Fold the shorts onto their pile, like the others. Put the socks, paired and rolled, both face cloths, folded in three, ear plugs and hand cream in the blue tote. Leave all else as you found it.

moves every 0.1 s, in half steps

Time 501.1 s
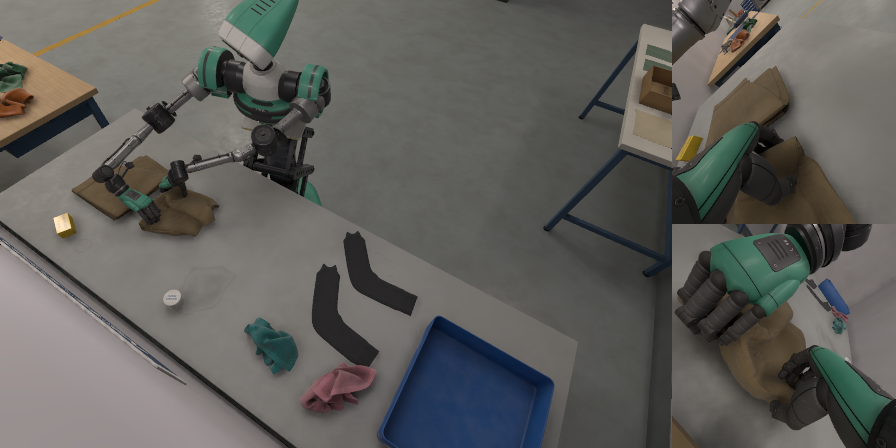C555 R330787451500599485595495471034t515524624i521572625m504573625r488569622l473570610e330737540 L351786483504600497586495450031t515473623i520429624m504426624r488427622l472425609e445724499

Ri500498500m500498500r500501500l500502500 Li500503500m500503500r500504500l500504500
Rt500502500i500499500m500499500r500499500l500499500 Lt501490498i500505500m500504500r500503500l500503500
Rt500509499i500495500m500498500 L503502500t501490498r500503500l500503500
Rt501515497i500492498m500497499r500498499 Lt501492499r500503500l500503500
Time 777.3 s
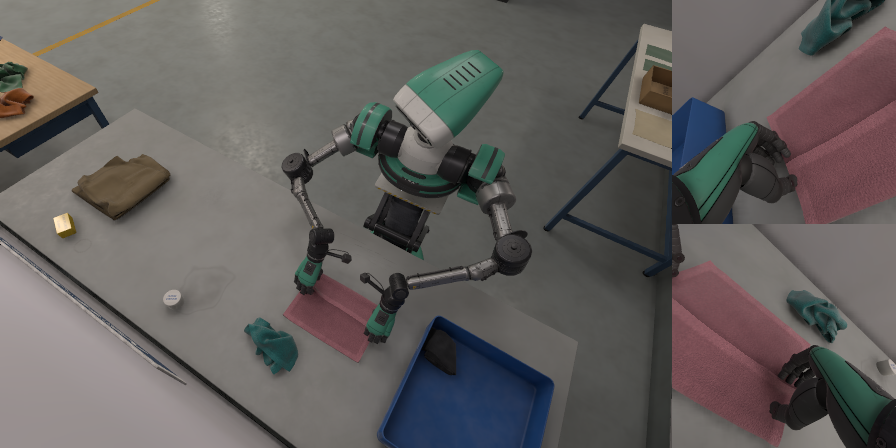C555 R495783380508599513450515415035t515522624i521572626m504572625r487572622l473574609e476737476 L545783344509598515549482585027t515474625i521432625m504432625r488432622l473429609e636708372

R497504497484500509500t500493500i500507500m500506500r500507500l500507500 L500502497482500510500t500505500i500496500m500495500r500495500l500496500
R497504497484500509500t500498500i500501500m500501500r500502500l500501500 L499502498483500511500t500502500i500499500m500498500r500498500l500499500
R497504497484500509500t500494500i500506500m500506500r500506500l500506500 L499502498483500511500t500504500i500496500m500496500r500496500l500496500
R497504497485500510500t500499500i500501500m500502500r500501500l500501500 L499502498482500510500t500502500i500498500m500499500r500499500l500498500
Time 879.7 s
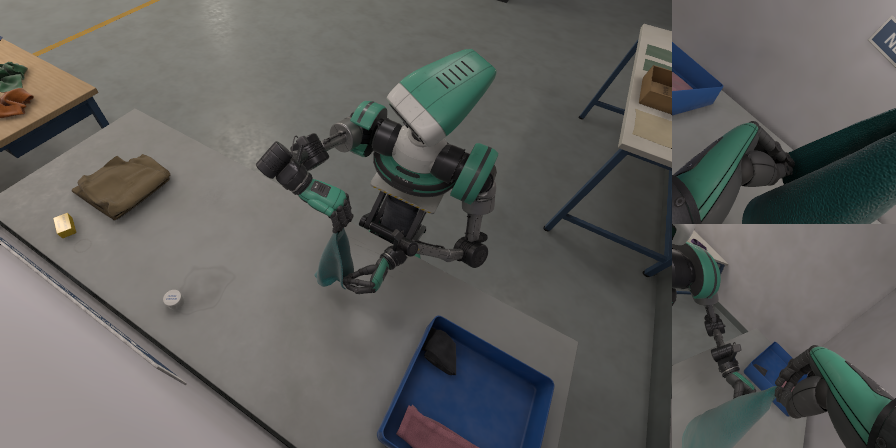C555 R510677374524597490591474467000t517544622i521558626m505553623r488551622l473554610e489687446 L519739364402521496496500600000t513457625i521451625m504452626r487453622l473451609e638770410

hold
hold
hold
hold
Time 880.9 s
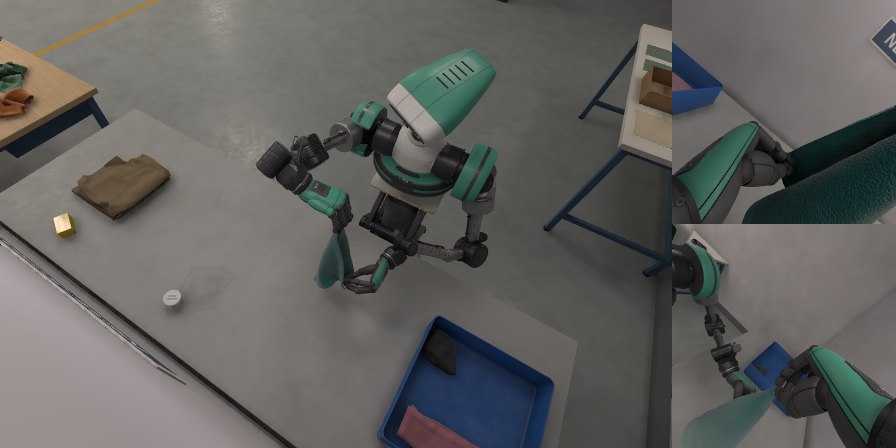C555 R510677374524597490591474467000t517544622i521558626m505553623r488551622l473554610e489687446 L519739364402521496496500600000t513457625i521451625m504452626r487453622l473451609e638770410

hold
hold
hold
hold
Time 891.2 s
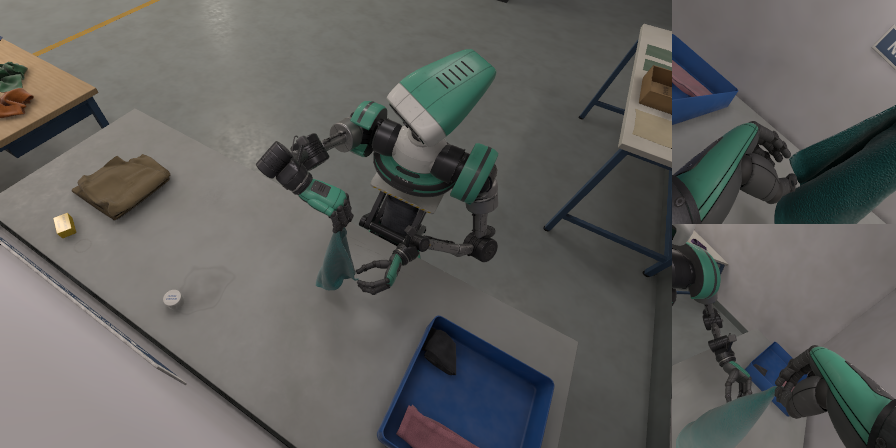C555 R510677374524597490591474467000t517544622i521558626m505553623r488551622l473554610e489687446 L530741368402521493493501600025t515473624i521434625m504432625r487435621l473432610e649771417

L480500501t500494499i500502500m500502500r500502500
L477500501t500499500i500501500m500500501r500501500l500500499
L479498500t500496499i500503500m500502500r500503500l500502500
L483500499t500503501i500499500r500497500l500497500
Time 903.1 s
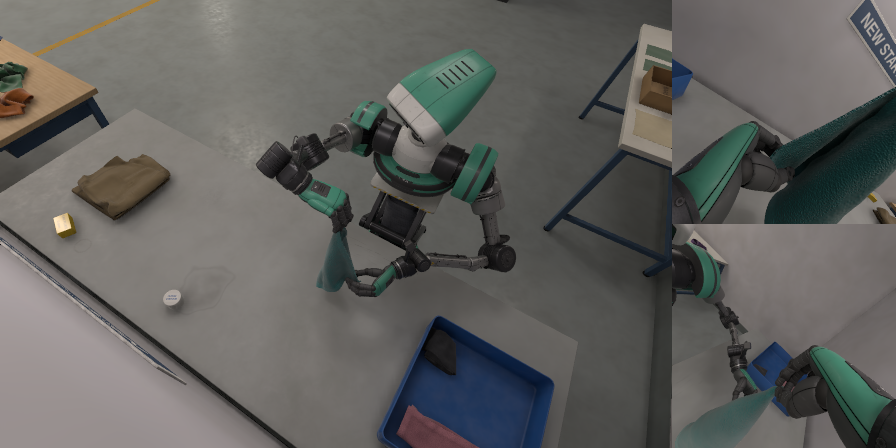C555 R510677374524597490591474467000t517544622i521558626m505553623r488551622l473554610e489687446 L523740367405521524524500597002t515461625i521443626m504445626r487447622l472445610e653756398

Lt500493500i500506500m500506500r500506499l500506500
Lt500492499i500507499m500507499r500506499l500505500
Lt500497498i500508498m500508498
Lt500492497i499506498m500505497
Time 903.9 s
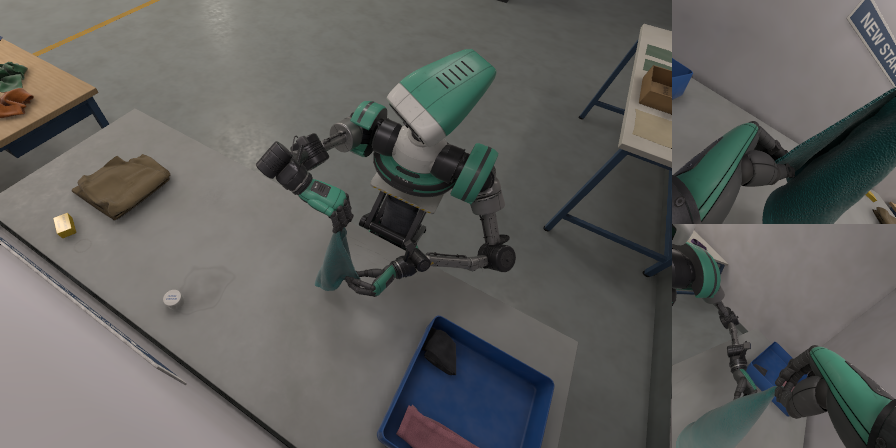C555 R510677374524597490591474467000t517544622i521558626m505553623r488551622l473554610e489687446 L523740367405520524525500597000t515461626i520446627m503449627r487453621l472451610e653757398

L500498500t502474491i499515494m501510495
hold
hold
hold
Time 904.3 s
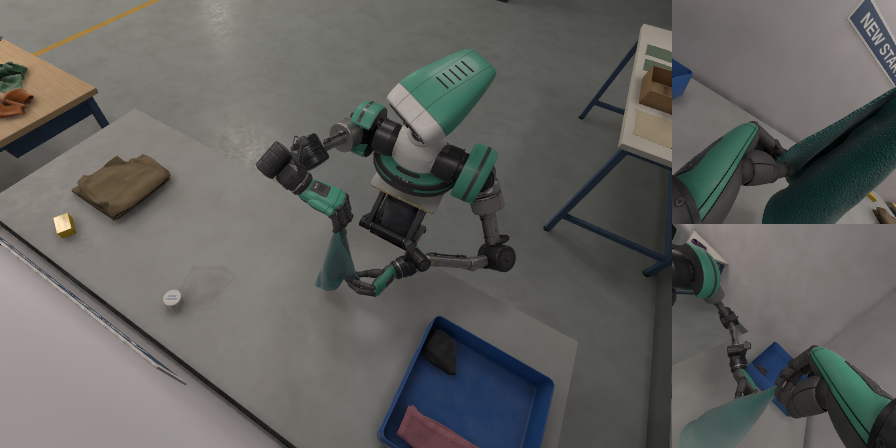C555 R510677374524597490591474467000t517544622i521558626m505553623r488551622l473554610e489687446 L523740367405521524525500597000t515460626i520445627m502450627r487453621l472451610e653757398

hold
hold
hold
hold
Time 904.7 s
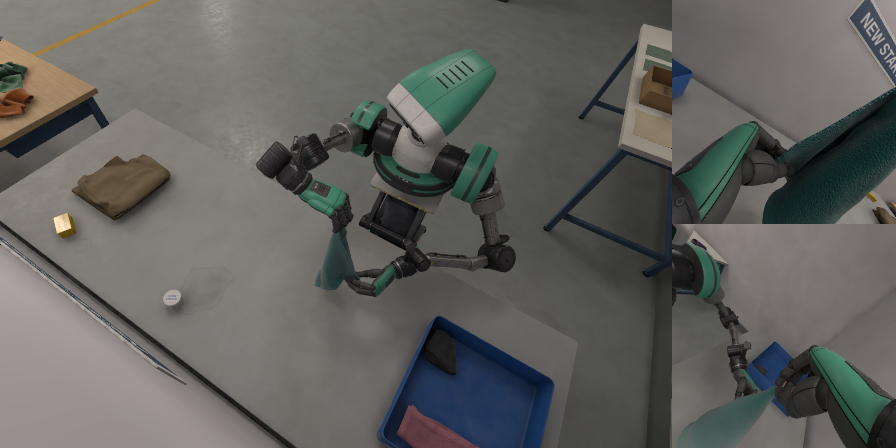C555 R510677374524597490591474467000t517544622i521558626m505553623r488551622l473554610e489687446 L523740367405521524525500597000t515459626i520445627m502450627r487453621l472451610e653757398

hold
hold
hold
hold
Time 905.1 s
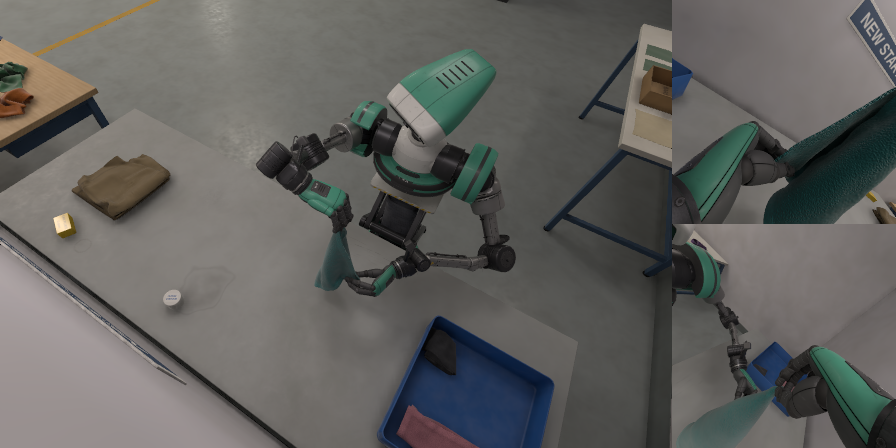C555 R510677374524597490591474467000t517544622i521558626m505553623r488551622l473554610e489687446 L523740367405521524525500597000t515459626i520445627m502450627r487453621l472451610e653757398

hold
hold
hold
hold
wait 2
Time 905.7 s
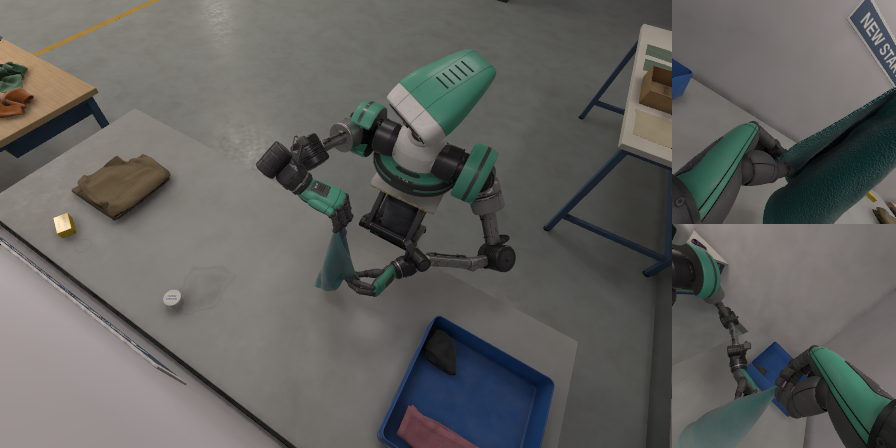C555 R510677374524597490591474467000t517544622i521558626m505553623r488551622l473554610e489687446 L523740367405520524525500597000t515459626i520445627m502450627r487453621l472451610e653757398

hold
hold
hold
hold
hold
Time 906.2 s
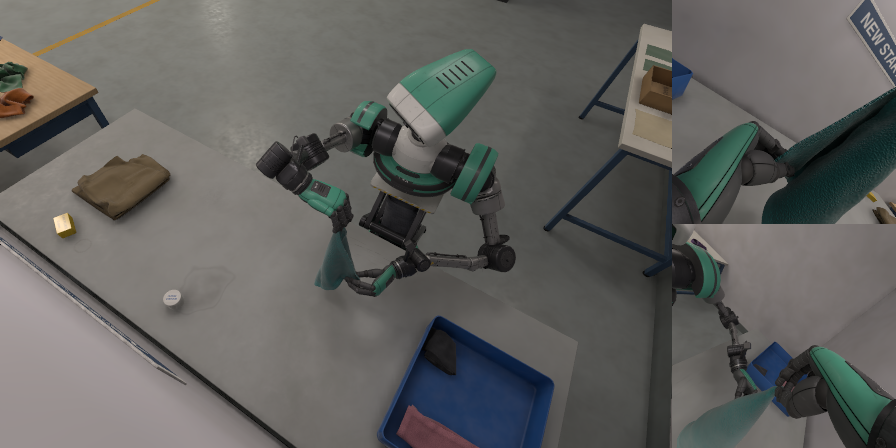C555 R510677374524597490591474467000t517544622i521558626m505553623r488551622l473554610e489687446 L523740367405521524525500597000t515459626i520445627m502450627r487453621l472451610e653757398

L506496498
L513492494
L521488490
L522486489
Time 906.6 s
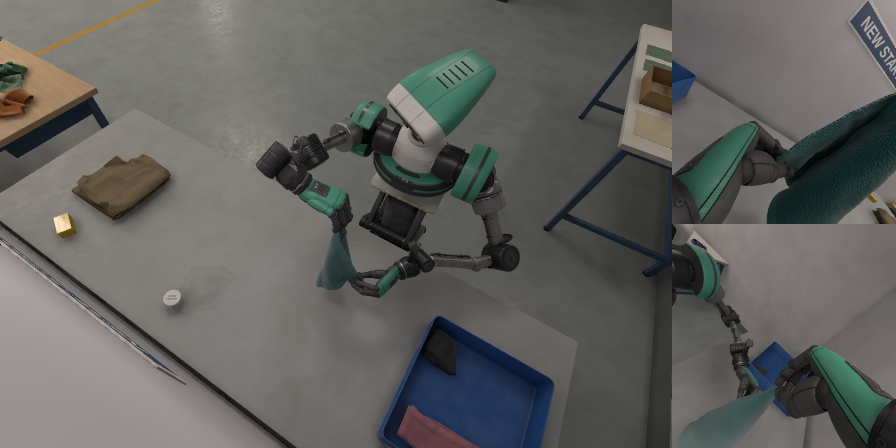C555 R510677374524597490591474467000t517544622i521558626m505553623r488551622l473554610e489687446 L526738365405520524525500597000t515459626i520445627m502450627r487453621l472451610e656755397

L524486488
L525484487
L527486488
L524486491
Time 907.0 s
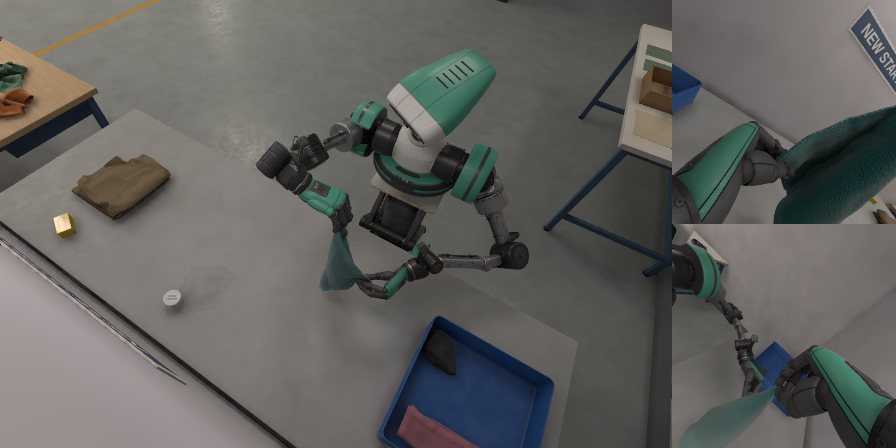C555 R510677374524597490591474467000t517544622i521558626m505553623r488551622l473554610e489687446 L531735362405520524524500597000t515459626i520445627m502450627r487453621l472451610e661750396

L519488492
L512492493
L505496496
L502498499
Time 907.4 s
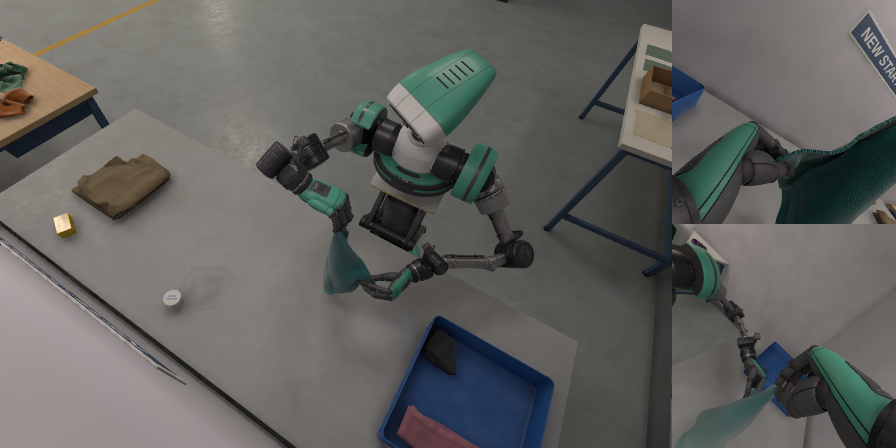C555 R510677374524597490591474467000t517544622i521558626m505553623r488551622l473554610e489687446 L533734361405520524524500597000t515459626i520445627m502450627r487453621l472451610e664748396

hold
hold
hold
hold
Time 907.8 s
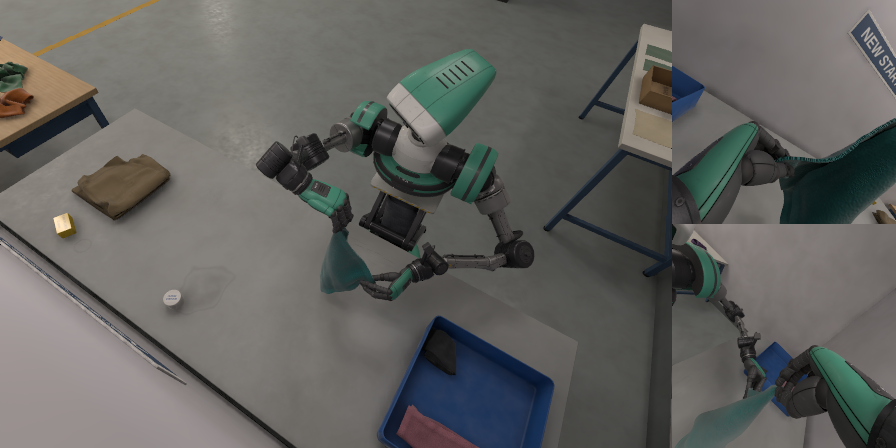C555 R510677374524597490591474467000t517544622i521558626m505553623r488551622l473554610e489687446 L533734361405520524524500597000t515459626i520445627m502450627r487453621l472451610e664747396

hold
hold
hold
hold
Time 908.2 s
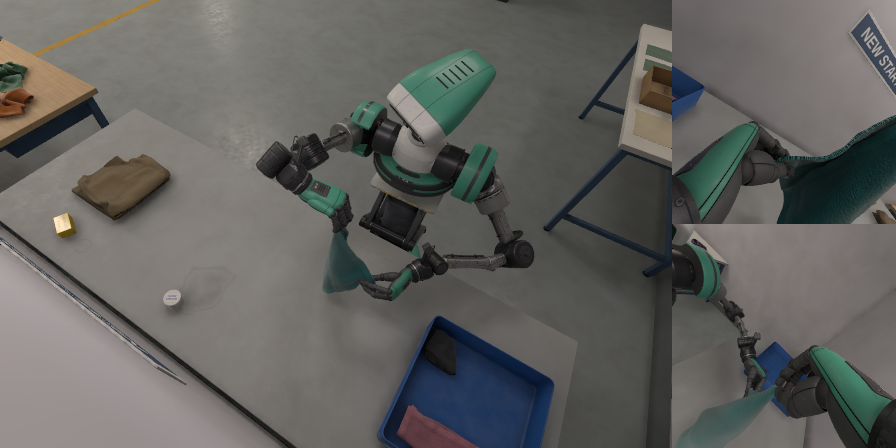C555 R510677374524597490591474467000t517544622i521558626m505553623r488551622l473554610e489687446 L533734361405520524524500597000t515459626i520445627m502450627r487453621l472451610e664747396

hold
hold
hold
hold
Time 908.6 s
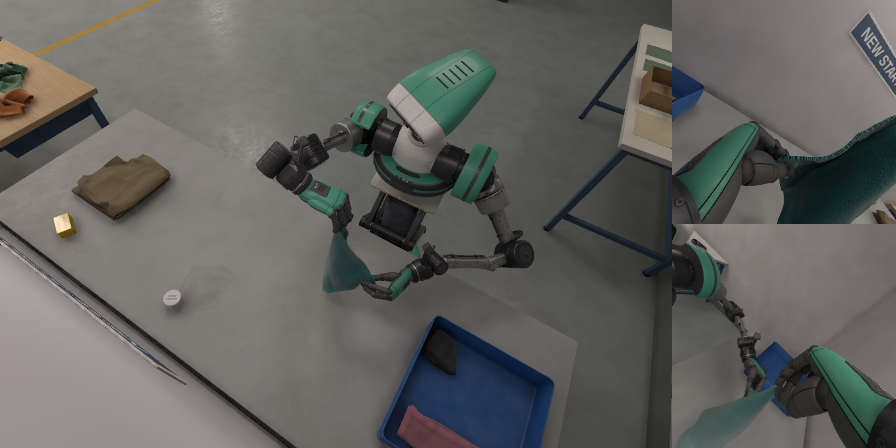C555 R510677374524597490591474467000t517544622i521558626m505553623r488551622l473554610e489687446 L533734361405520524524500597000t515459626i520445627m502450627r487453621l472451610e664747396

hold
hold
hold
hold
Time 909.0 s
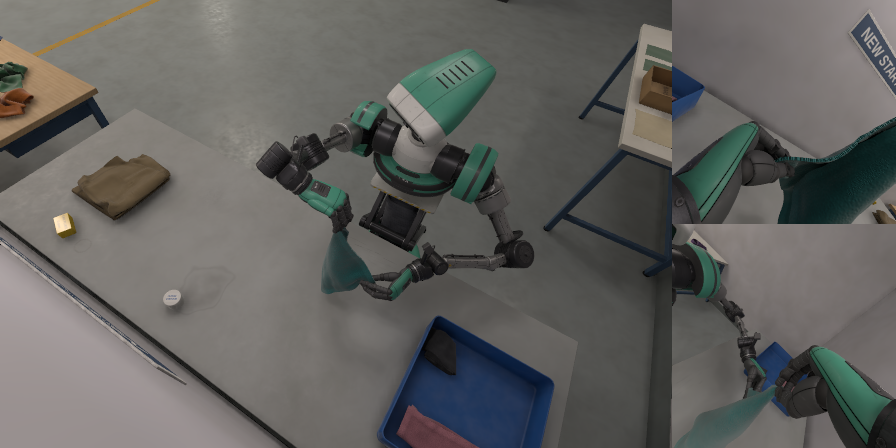C555 R510677374524597490591474467000t517544622i521558626m505553623r488551622l473554610e489687446 L533734361405520524524500597000t515459626i520445627m502450627r487453621l472451610e664747396

R498500501501498502500 L503498497496500495500
R497502503 L505496496494500492500
R495504504501496502500e495492507 L506492495494502490500
R493506504500496503500 L508492494491502486500
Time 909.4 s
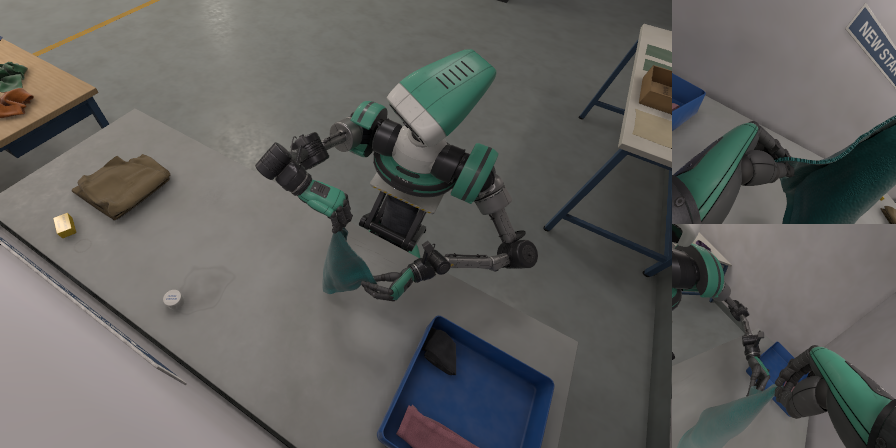C555 R509678374523597492592476468000t517544622i521558626m505553623r488551622l473554610e489686446 L534733360407527524525503597000t515459626i520445627m502450627r487453621l472451610e665745394

R491506502500496503500 L508488491488502486500
R493508504500496503500 L506488492489502483500
R493510504500496503500 L508488491489504483500
R491510505503496503500 L508488491487504482500e507462484
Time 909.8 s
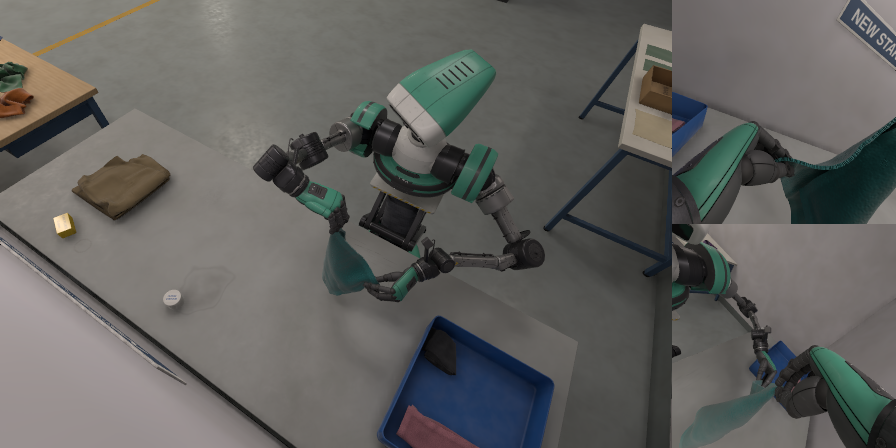C555 R507680375521597492593477471000t517544622i521558626m505553623r488551622l473554610e489686447 L536731358411540523528508596000t515459626i520445627m502450627r487453621l472451610e666738390

R490510503503494503500 L509486489486504480500
R490510503500494503500 L509486489486504480500
R490510506500496503500 L508486491486502480500
R490510506501496504500 L508484491486502480500
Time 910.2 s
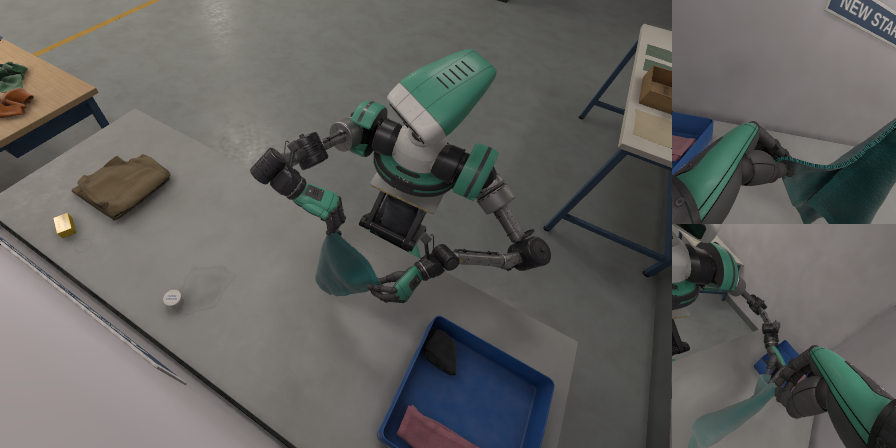C555 R504682376519598494594480474000t517544622i521558626m505553623r488551622l473554610e489686447 L538729356419555520532514594000t515459626i520445627m502450627r487453621l472451610e666732387

R488512505501494504500 L506484492485504479500
R490512503501494504500 L508486491486504480500
R490510503500496503500 L506486492485504482500
R490510503500496503500 L506484492486502483500
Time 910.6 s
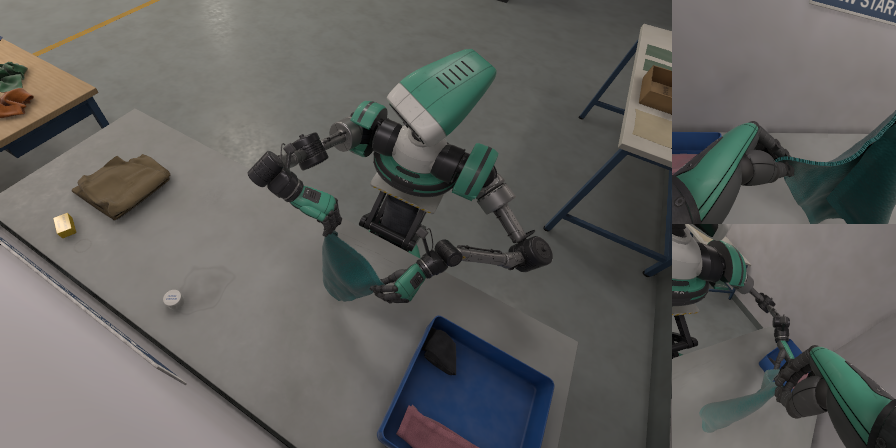C555 R502685376517598495596482478000t517544622i521558626m505553623r488551622l473554610e489686447 L540727354428568515537519591000t515459626i520445627m502450627r487453621l472451610e664728384

R488512505501496502500 L504484492487502482500
R490514506503496503500 L502484493486504480500
R487516506501496504500 L502482493486504480500
R485518504500494503500 L504480492485502479500
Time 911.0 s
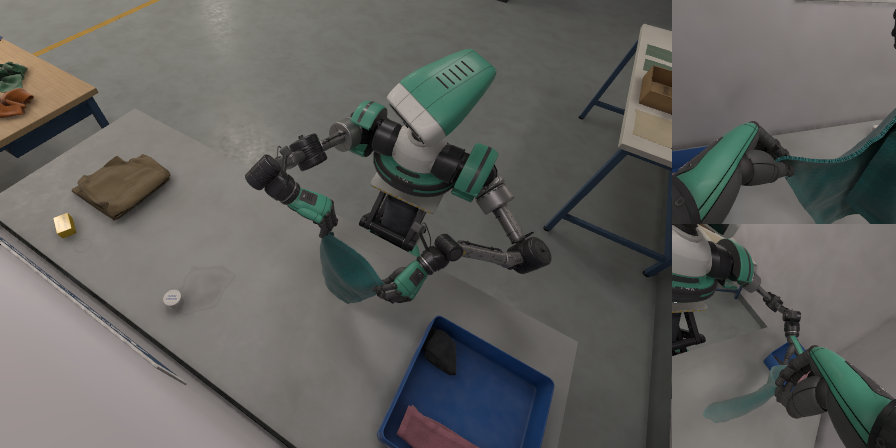C555 R499688378515599496597485481000t517544622i521558626m505553623r488551622l473554610e488687447 L541723352439579509542523588000t515459626i520445627m502450627r487453621l472451610e660725382

R485518504500494503500 L504478492483504477500
R487518506501496504500 L504478492483504477500
R487518506501496504500 L502478493483504477500
R484520506501496502500 L502478493483504477500
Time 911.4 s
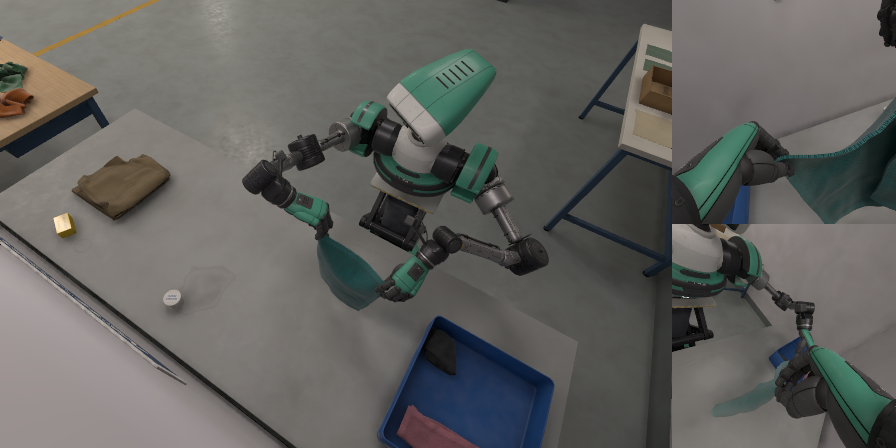C555 R496693379512599497598487484000t517544622i521558626m505553623r488551622l473554610e487689448 L542719350454589500549525583000t515459626i520445627m502450627r487453621l472451610e655721378

R484520506501496502500 L501478492485504479500
R485520504500496503500 L501478492485502479500
R488518505500494503500 L502478493485502479500
R487518506 L503480495483504480500
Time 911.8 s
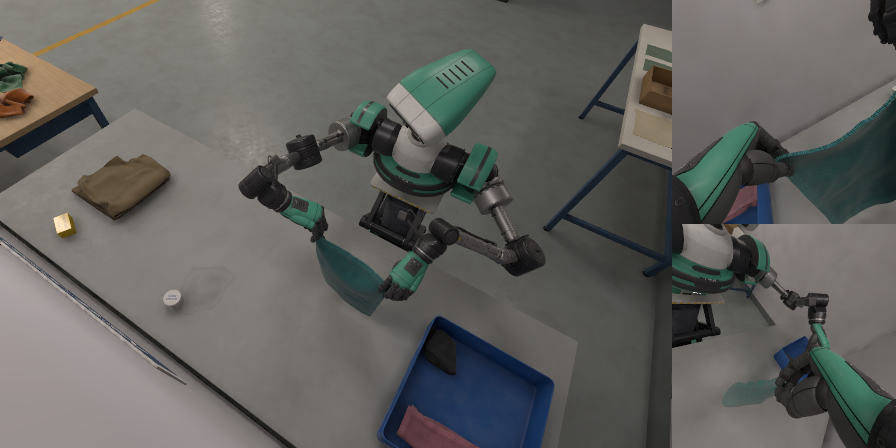C555 R493697380511599498599489488000t517544622i521558626m505553623r488551622l473554610e485690449 L543715347468594491555526579000t515459626i520445627m502450627r487453621l472451610e649717375

R488516505500496503500 L500482494486504483500
R490516503501496504500 L500482494489502483500e484476493
R490512503 L500484497490502485500
R490510503501498502500 L502486496490502488500
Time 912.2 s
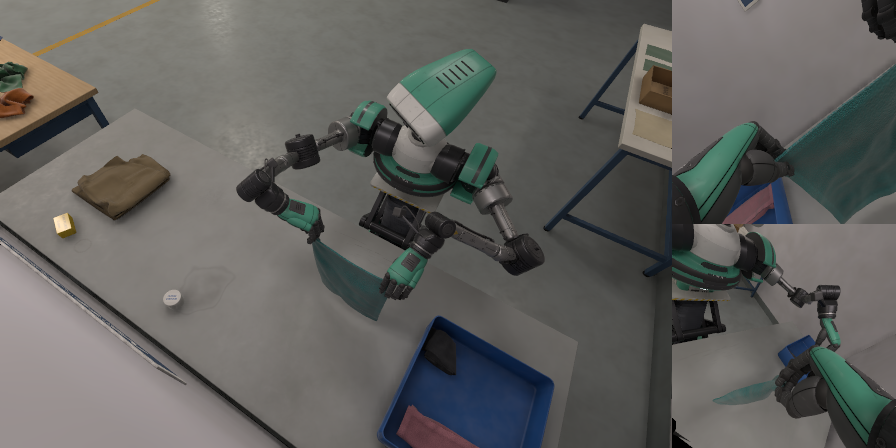C555 R490701381509600499599491490000t517544622i521558626m505553623r488551622l473554610e484690450 L544712346479596483560526575000t515459626i520445627m502450627r487453621l472451610e645712374

R493510504 L500490497492502491500
R496506501500498500500 L499492498494502492500
R498504501 L500496500
hold
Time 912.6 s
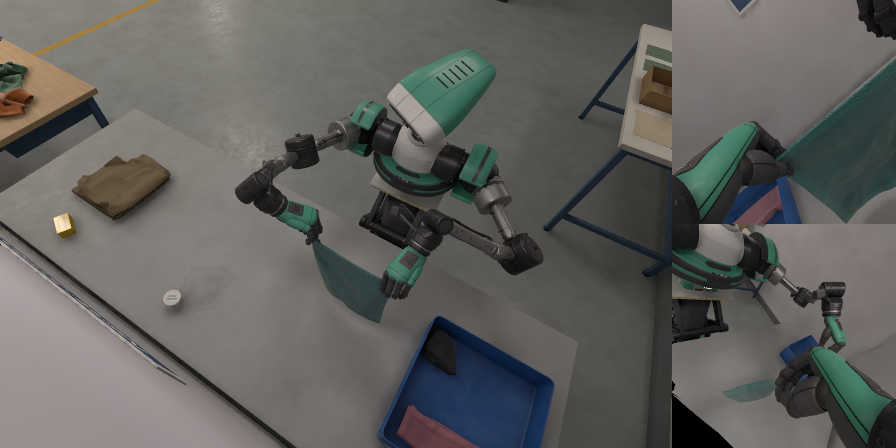C555 R489702381509600499599491491000t516544622i521558626m505553623r488551622l473554610e483690450 L544711346483596479562527574000t515459626i520445627m502450627r487453621l472451610e643711373

hold
hold
hold
hold
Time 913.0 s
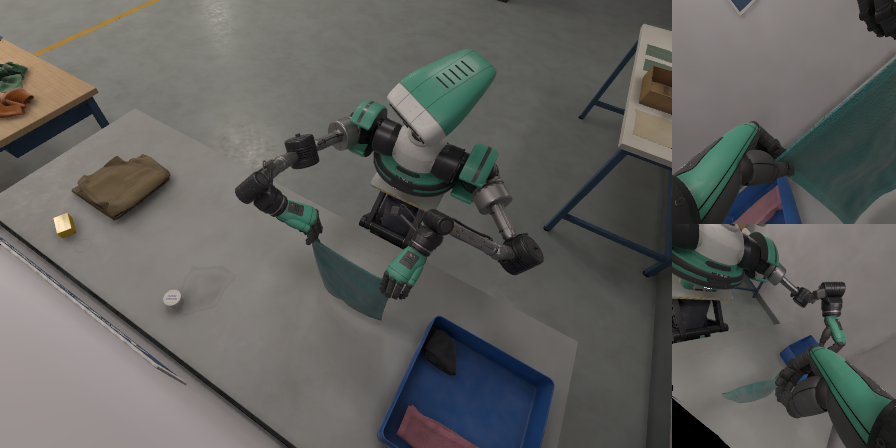C555 R489702381509600499599491491000t516544622i521558626m505553623r488551622l473554610e483690451 L544711346483596479562527574000t515459626i520445627m502450627r487453621l472451610e644711374

hold
hold
hold
hold
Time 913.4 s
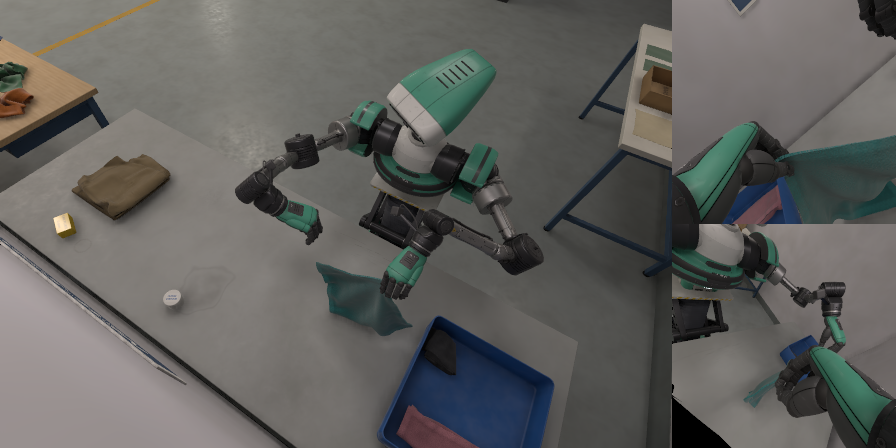C555 R489702381509600499599491491000t516546621i521555625m505554623r488551622l473554610e483690451 L544711345483596479562527574000t515459626i520445627m502450627r487453621l472451610e644711374

Rt499492504i500501501m499502502r500498500l500497500
Rt499495504i500497501m499499502r500499500
Rt500497503m500498502l500499499
Rt500502500i500495499m500496500
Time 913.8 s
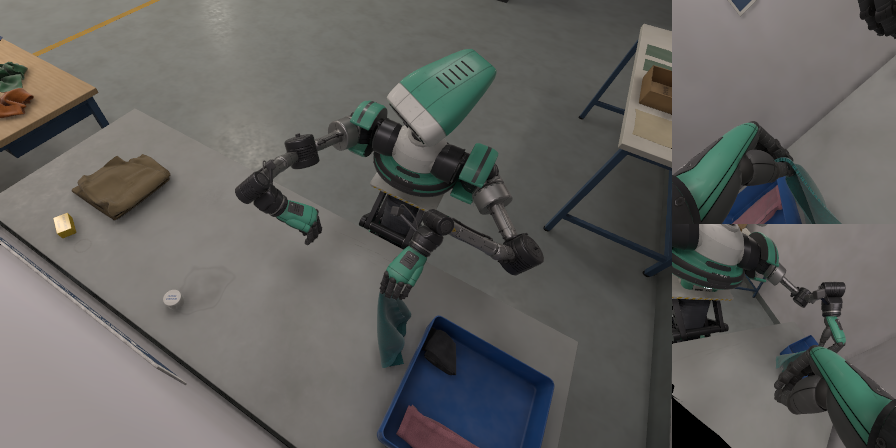C555 R489702381509600499599491491000t515541625i521553626m504553626r488550622l473552609e483690451 L544711345483596479562527574000t515459626i520445627m502450627r487453621l472451610e644711374

Rt501507498i500495498m500498499
Rt502514495i499492497m500497498
Rt501507498i499496499m500499500
Rt501504499i500497499m501500500
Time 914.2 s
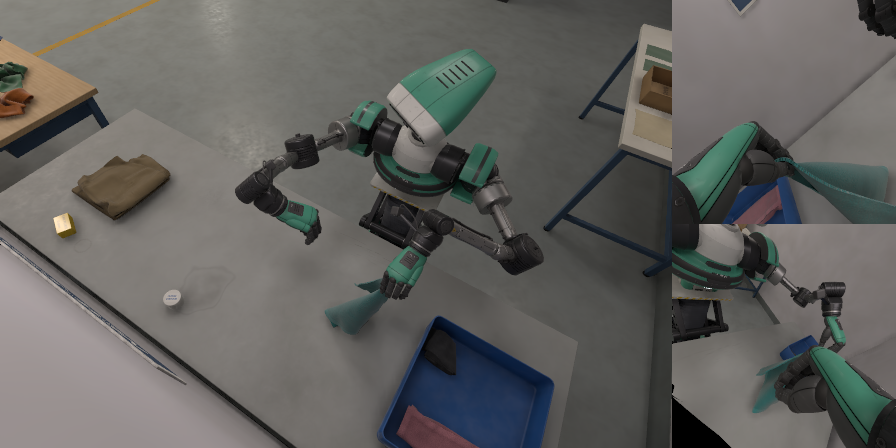C555 R489702381509600499599491491000t514543624i521553626m504552625r488550622l473552609e483690451 L544711345483596479562527574000t515459626i520445627m502450627r487453621l472451610e644711374

Rt501503499i500497499m501500500
Rm500500499
hold
hold
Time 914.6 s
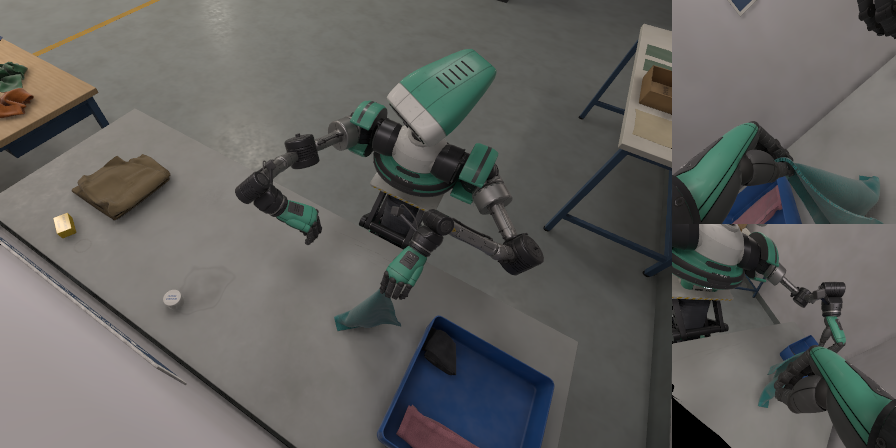C555 R489702381509600499599491491000t514543624i521553626m504552625r488550622l473552609e483690451 L544711345483596479562527574000t515459626i520445627m502450627r487453621l472451610e644711374

Rm500499500
hold
hold
hold
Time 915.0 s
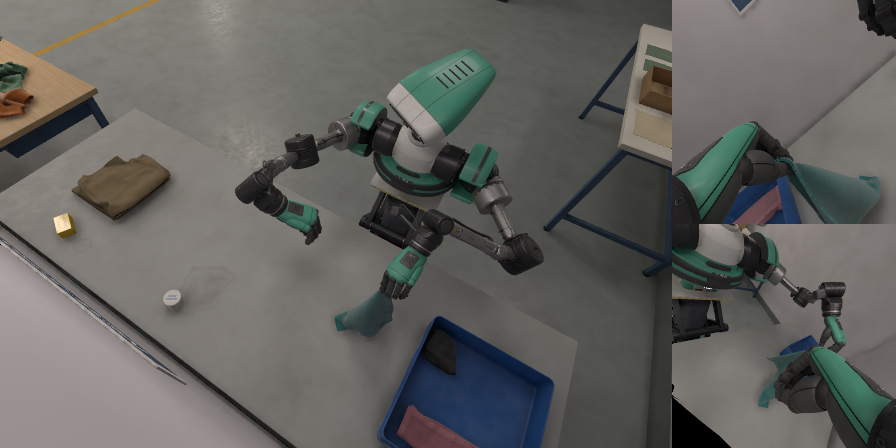C555 R489702381509600499599491491000t514543624i521553626m504552625r488550622l473552609e483690451 L544711345483596479562527574000t515459626i520445627m502450627r487453621l472451610e644711374

hold
hold
hold
hold
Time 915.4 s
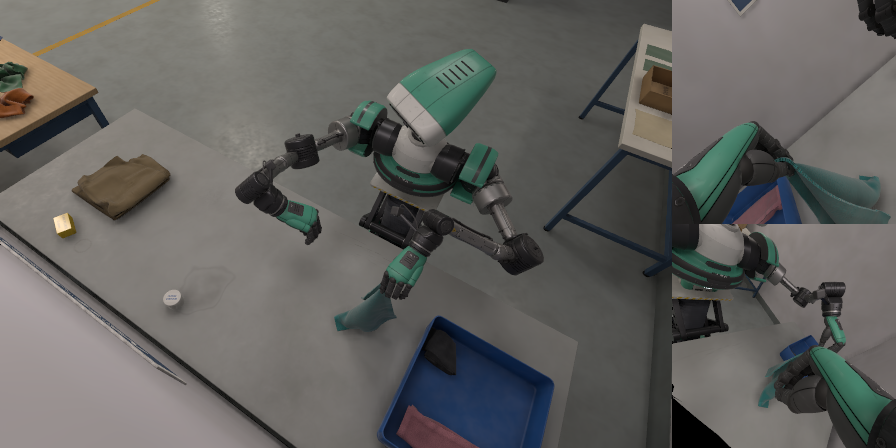C555 R489702381509600499599491491000t514543624i521553626m504552625r488550622l473552609e483690451 L544711345483596479562527574000t515459626i520445627m502450627r487453621l472451610e644711374

Rt501503499
hold
hold
hold
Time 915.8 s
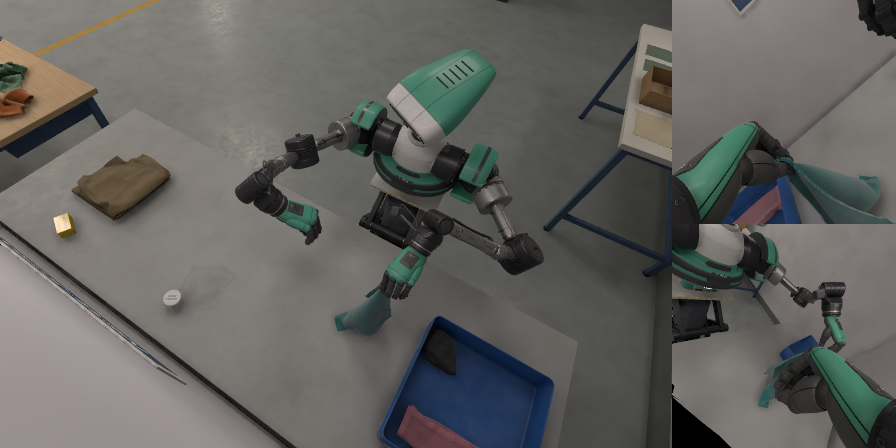C555 R489702381509600499599491491000t514543624i521553626m504552625r488550622l473552609e483690451 L544711345483596479562527574000t515459626i520445627m502450627r487453621l472451610e644711374

hold
hold
hold
hold
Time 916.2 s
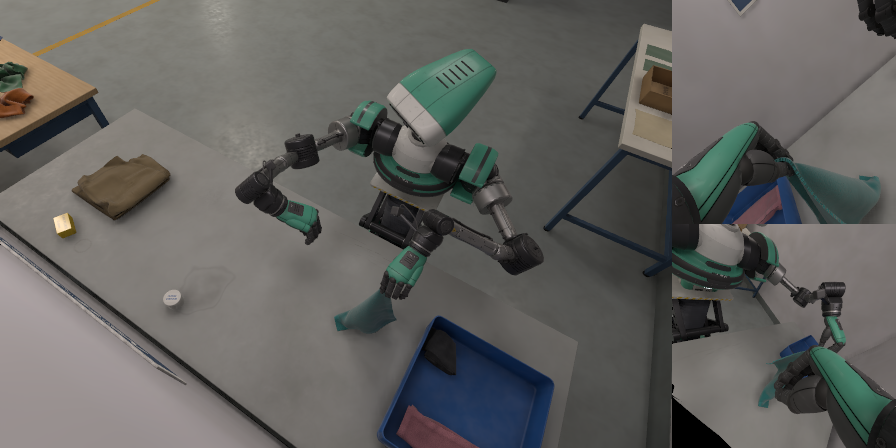C555 R489702381509600499599491491000t514543624i521553626m504552625r488550622l473552609e483690451 L544711345483596479562527574000t515459626i520445627m502450627r487453621l472451610e644711374

hold
hold
hold
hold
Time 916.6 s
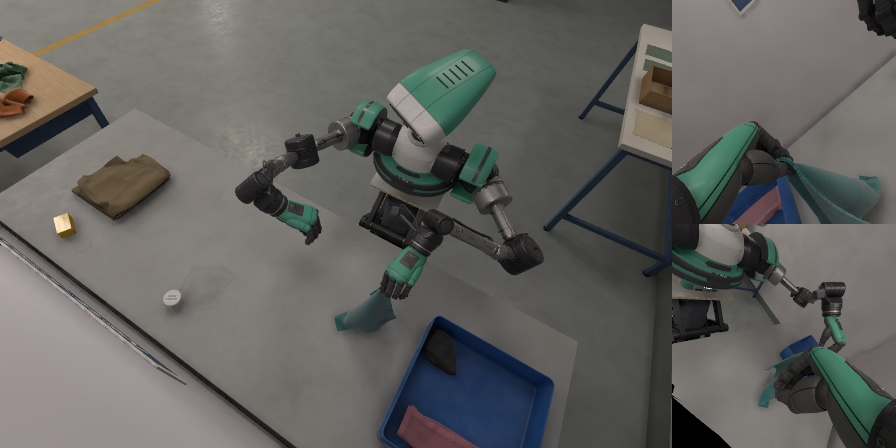C555 R489702381509600499599491491000t514543624i521553626m504552625r488550622l473552609e483690451 L544711345483596479562527574000t515459626i520445627m502450627r487453621l472451610e644711374

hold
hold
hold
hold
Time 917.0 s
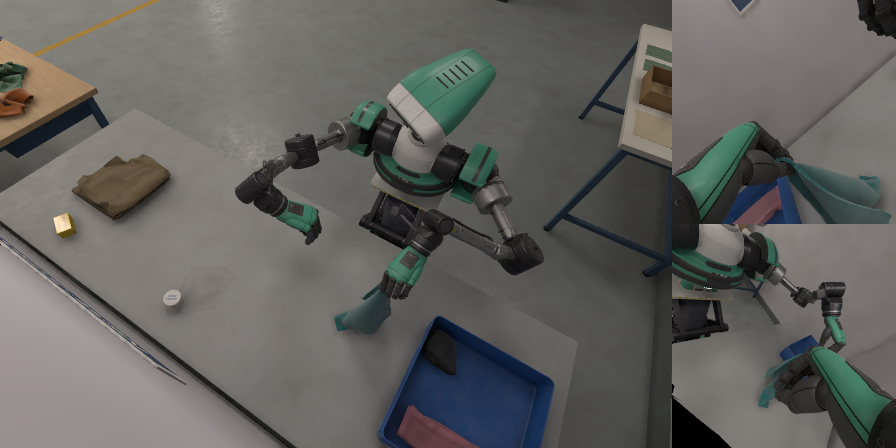C555 R489702381509600499599491491000t514543624i521553626m504552625r488550622l473552609e483690451 L544711345483596479562527574000t515459626i520445627m502450627r487453621l472451610e644711374

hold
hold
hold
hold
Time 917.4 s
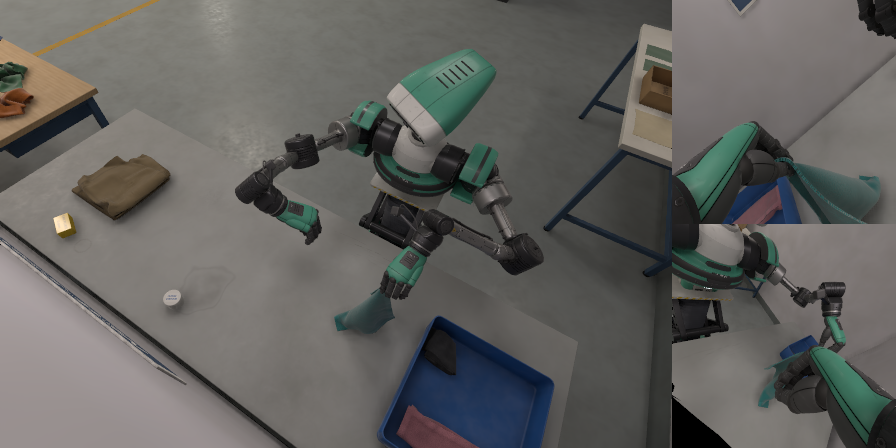C555 R489702381509600499599491491000t514543624i521553626m504552625r488550622l473552609e483690451 L544711345483596479562527574000t515459626i520445627m502450627r487453621l472451610e644711374

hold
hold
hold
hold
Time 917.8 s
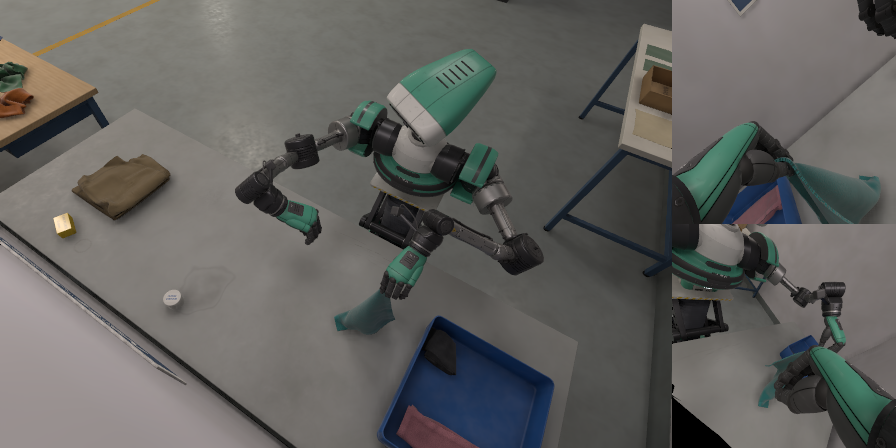C555 R489702381509600499599491491000t514543624i521553626m504552625r488550622l473552609e483690451 L544711345483596479562527574000t515459626i520445627m502450627r487453621l472451610e644711374

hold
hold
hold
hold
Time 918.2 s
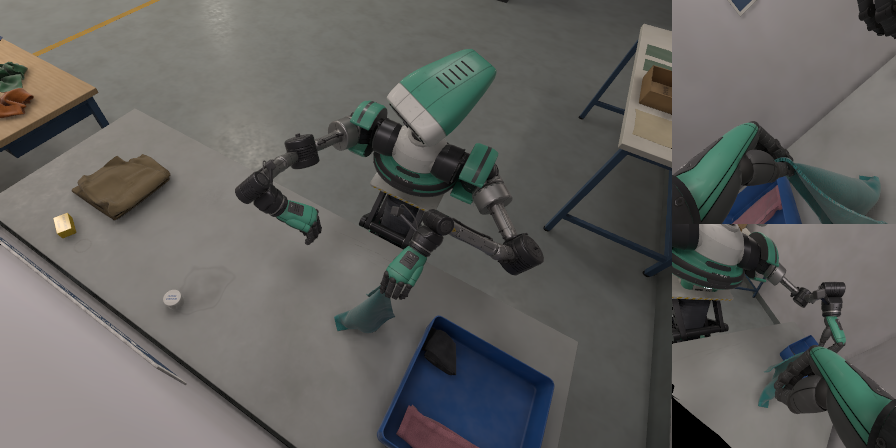C555 R489702381509600499599491491000t514543624i521553626m504552625r488550622l473552609e483690451 L544711345483596479562527574000t515459626i520445627m502450627r487453621l472451610e644711374

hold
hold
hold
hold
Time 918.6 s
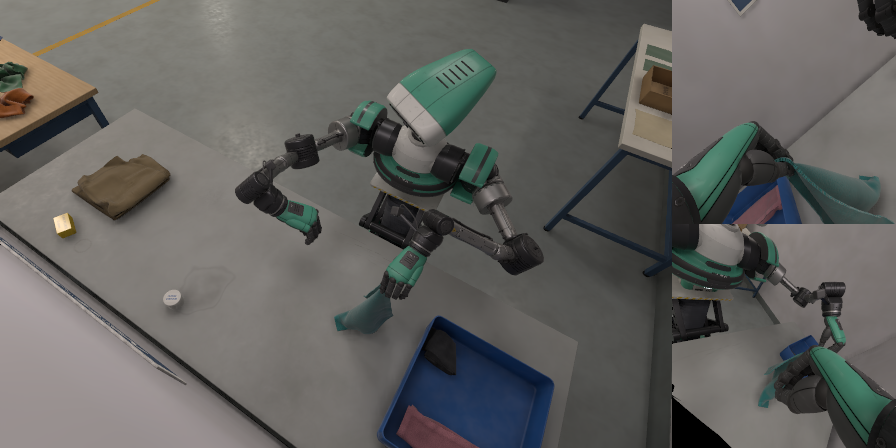C555 R489702381509600499599491491000t514543624i521553626m504552625r488550622l473552609e483690451 L544711345483596479562527574000t515459626i520445627m502450627r487453621l472451610e644711374

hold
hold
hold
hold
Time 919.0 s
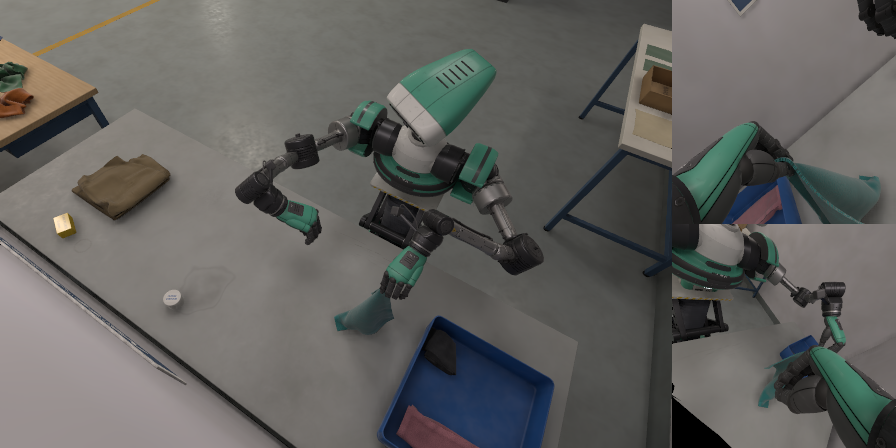C555 R489702381509600499599491491000t514543624i521553626m504552625r488550622l473552609e483690451 L544711345483596479562527574000t515459626i520445627m502450627r487453621l472451610e644711374

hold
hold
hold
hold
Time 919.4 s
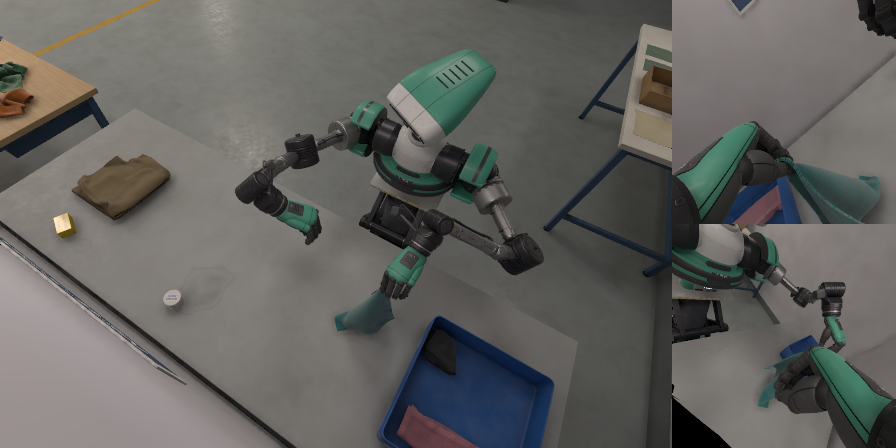C555 R489702381509600499599491491000t514543624i521553626m504552625r488550622l473552609e483690451 L544711345483596479562527574000t515459626i520445627m502450627r487453621l472451610e644711374

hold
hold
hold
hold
